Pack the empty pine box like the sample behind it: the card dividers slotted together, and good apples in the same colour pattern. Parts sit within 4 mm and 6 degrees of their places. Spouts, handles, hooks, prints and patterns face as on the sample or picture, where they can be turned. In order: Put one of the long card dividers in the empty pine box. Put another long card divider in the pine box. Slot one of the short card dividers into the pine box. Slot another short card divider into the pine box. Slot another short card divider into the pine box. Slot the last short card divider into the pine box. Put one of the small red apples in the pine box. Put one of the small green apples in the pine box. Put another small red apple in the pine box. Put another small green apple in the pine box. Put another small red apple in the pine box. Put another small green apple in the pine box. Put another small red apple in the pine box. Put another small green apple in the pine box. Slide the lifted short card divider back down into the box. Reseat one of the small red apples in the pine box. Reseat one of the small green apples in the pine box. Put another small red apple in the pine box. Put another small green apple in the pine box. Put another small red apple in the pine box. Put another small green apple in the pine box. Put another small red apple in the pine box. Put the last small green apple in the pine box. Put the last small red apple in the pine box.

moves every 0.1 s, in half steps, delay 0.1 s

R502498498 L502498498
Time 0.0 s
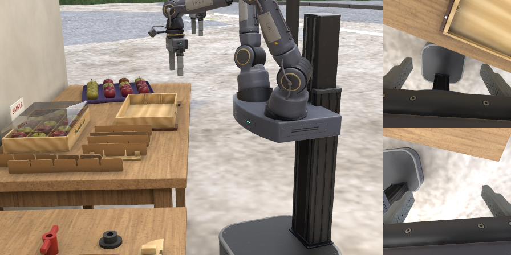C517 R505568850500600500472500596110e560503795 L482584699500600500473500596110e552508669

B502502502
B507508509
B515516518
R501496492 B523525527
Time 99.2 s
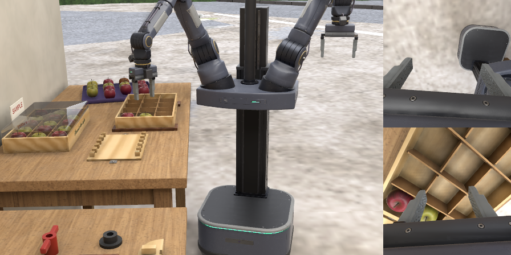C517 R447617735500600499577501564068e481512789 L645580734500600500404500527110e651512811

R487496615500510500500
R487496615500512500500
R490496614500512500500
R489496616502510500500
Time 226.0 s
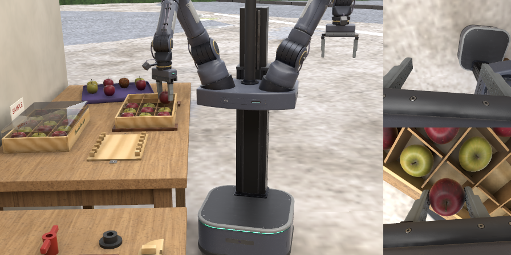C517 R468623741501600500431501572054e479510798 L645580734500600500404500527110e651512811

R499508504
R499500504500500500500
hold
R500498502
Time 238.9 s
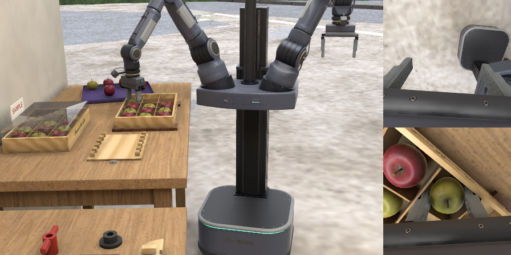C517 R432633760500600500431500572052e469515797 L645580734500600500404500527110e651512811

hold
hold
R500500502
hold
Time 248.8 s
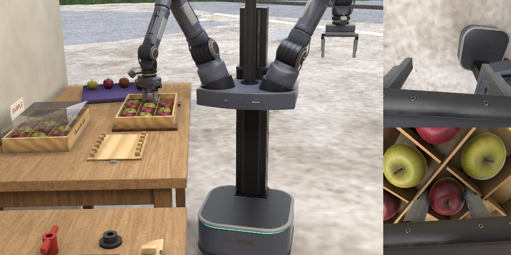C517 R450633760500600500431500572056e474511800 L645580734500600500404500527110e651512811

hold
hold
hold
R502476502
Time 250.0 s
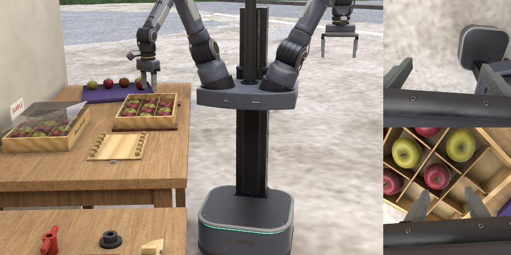C517 R449615768499600500434500575058e481506818 L645580734500600500404500527110e651512811

R483498594500538500500
R483500592500538500500
R483500594500540500500
R483500594500540500500
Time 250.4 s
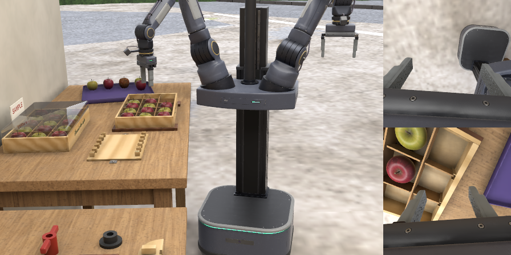C517 R445614787499600499454500589068e486504830 L645580734500600500404500527110e651512811

R481500594502540500500
R483500592502538500500
R483500594502538500500
R483500590500538500500
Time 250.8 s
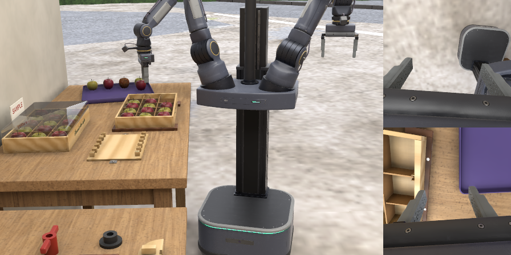C517 R442614804500600500478500598068e492504837 L645580734500600500404500527110e651512811

R481500592500538500500
R481498592500538500500
R481498592502538500500
R483500592502540500500
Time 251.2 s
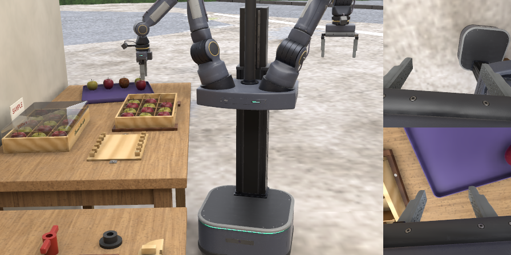C517 R438614822500600499505501600068e495503838 L645580734500600500404500527110e651512811

R483502592500540500500
R481500592500540500500
R481500592500538500500
R481500592502538500500
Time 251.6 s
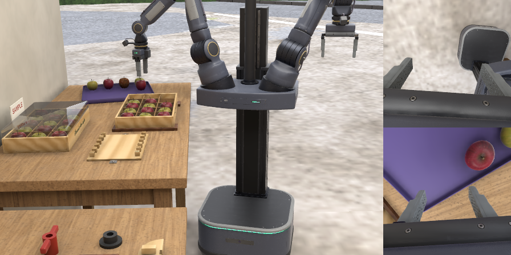C517 R435614841500600499532501595068e491503834 L645580734500600500404500527110e651512811

R483500590502538500500
R483500594500538500500
R481504594500536500500
R482512588500530500500
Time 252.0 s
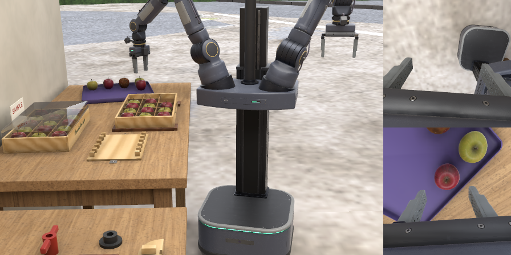C517 R431614862500600500559500580068e477507822 L645580734500600500404500527110e651512811

R485518581500522500500
R490524559500512500500
R494526536
R498518514
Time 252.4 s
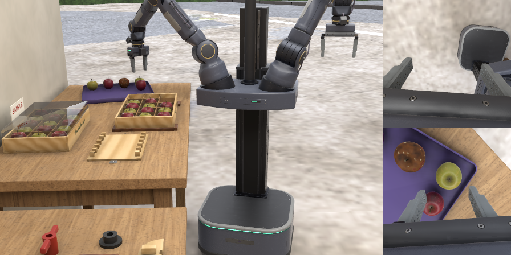C517 R427617878500600499571500570068e460518821 L645580734500600500404500527110e651512811

hold
hold
hold
hold
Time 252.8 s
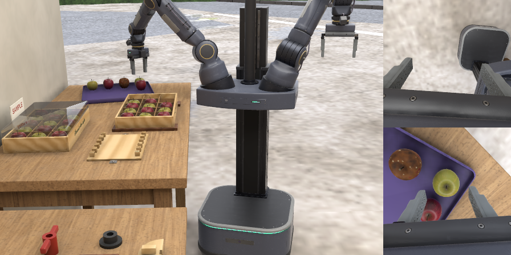C517 R427620880500600499572500570068e457520822 L645580734500600500404500527110e651512811

R501514496
R499532494
R501550496
R500556500
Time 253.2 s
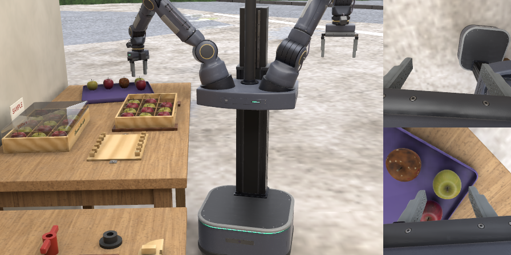C517 R427625880500600499572500570068e456522822 L645580734500600500404500527110e651512811

R502546500
R502532500
R502516498
R502506500
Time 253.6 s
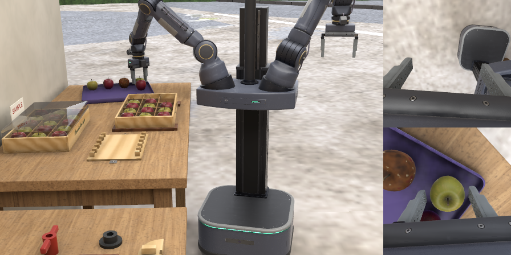C517 R427633880500600499572500570068e451527823 L645580734500600500404500527110e651512811

hold
R500498500500500500480
hold
hold
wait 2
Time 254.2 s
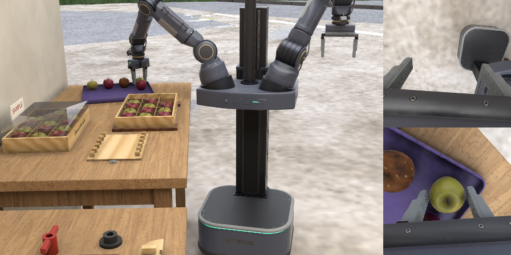C517 R427634880500600500572500570055e451527823 L645580734500600500404500527110e651512811

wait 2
R502500500502500500493
R502500500502500500504
R502500500500500500500
hold
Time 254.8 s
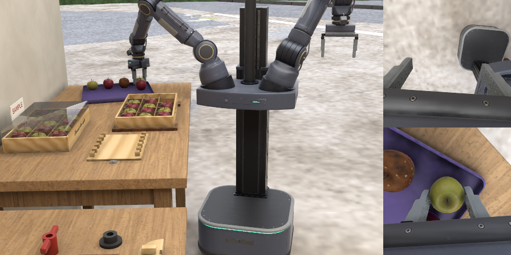C517 R427634880500600500572500570053e451527823 L645580734500600500404500527110e651512811

hold
hold
hold
R500478500e508492491
R500454500e518480487
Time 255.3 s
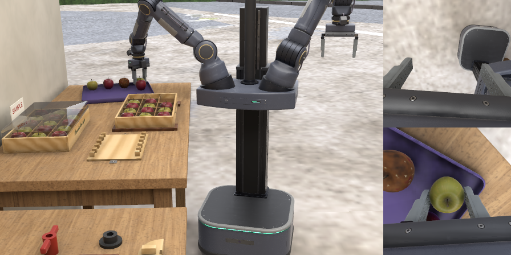C517 R427634880500600500572500570054e451527823 L645580734500600500404500527110e651512811

R501430496
R504422487
R515430460
R526446429
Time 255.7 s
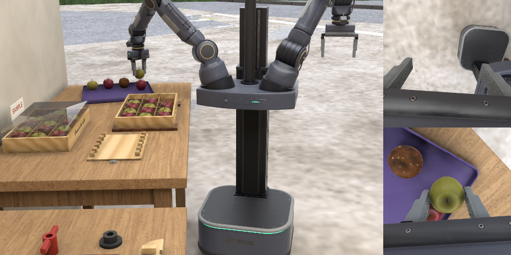C517 R427620878500600500572500570054e457521820 L645580734500600500404500527110e651512811

R534468406e618426511
R537484397e640432563
R538494393e639452606
R537498395e613476604
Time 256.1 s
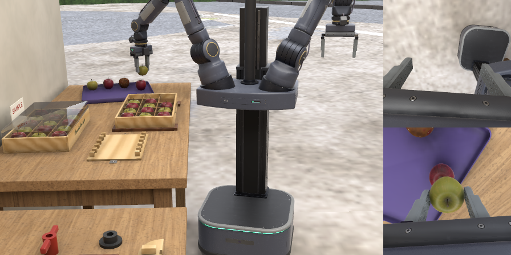C517 R434614859500600500572500570054e480506824 L645580734500600500404500527110e651512811

R535496394e583492574
R536496392
R536496392
R537496395
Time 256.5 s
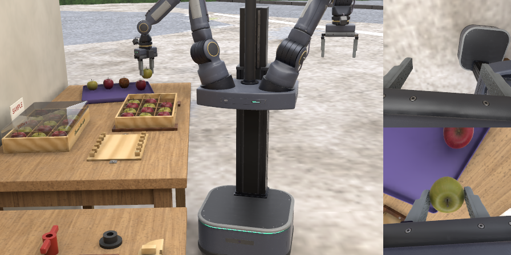C517 R440614840500600500572500570054e499503840 L645580734500600500404500527110e651512811

R538496393
R538498393
R538498391
R538498391
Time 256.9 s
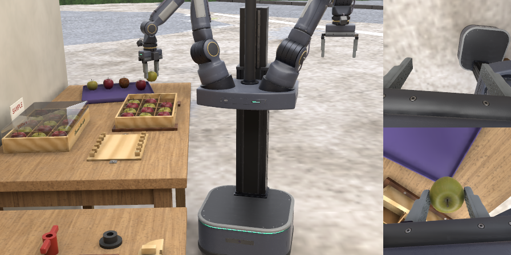C517 R449613816500600501572500570054e502503842 L645580734500600500404500527110e651512811

R535496394
R537498395
R538498393
R538498391
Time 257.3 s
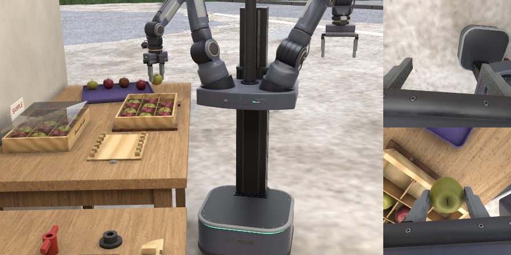C517 R457613794500600501572500570054e497503840 L645580734500600500404500527110e651512811

R536498392
R535500394
R532508402
R531518410
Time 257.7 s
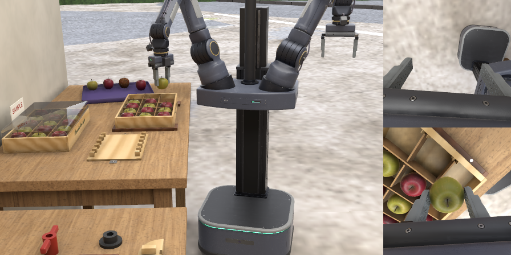C517 R464613773500600501572500570054e487504830 L645580734500600500404500527110e651512811

R523536431
R515550458
R507552479
R503542494
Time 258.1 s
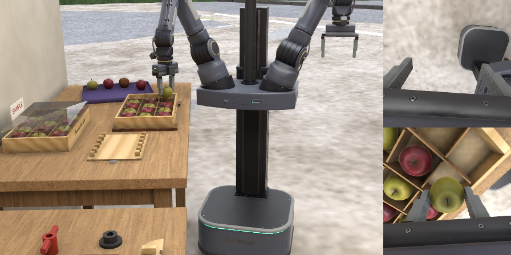C517 R468621760500600500572500570054e478507816 L645580734500600500404500527110e651512811

R500522502
R499508504
hold
hold
hold
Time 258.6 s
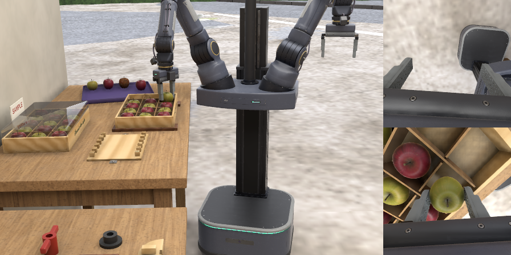C517 R469625760500600500572500570054e476508811 L645580734500600500404500527110e651512811

R500504502
R500508502
R500512502
R500512502
R500510502
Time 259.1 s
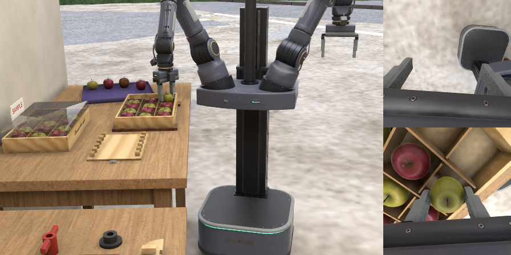C517 R468627760500600500572500570054e475509810 L645580734500600500404500527110e651512811

R500510500
R500510500
R500512502
R500512502
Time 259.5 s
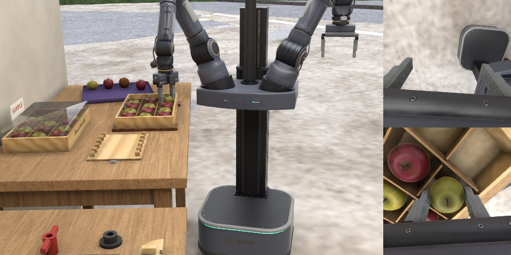C517 R468629759500600500572500570054e474510808 L645580734500600500404500527110e651512811

R500512502
R500510502
R500510502
R502510502500500500510
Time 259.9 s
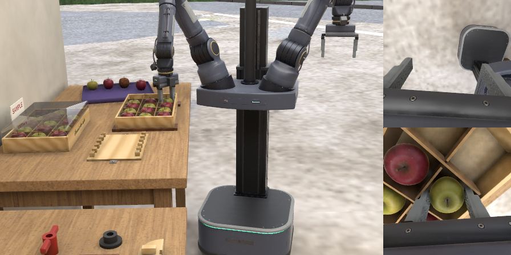C517 R468632760500600500572500570054e473511806 L645580734500600500404500527110e651512811

R502506502500500500503
hold
R500500500
hold
